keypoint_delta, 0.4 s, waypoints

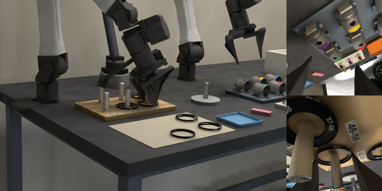R 29 332 1307, 47 86 21, -41 0 91, 59. L 360 239 1559, 29 88 -37, 95 -32 -3, 75. Camera 361, 1 24 97, 100 -5 0

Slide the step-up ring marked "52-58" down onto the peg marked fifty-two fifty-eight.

R501500500507499485494499514 L500500500
